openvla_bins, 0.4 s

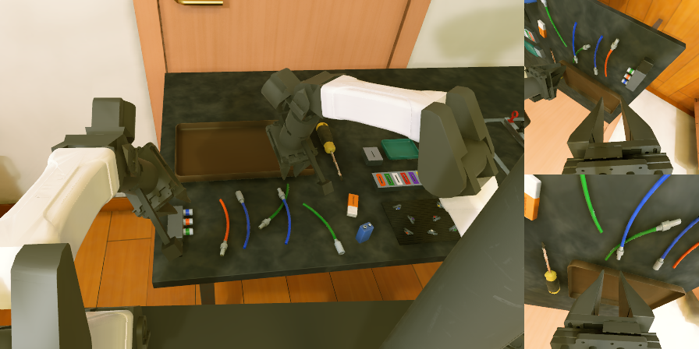R 63 -1 878, -17 40 90, -93 23 -27, 26. L -146 54 695, 20 16 97, -78 62 6, 29. Camera 701, 6 -69 -72

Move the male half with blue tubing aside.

128 128 128 128 128 128 89 143 127 136 113 136 173 99
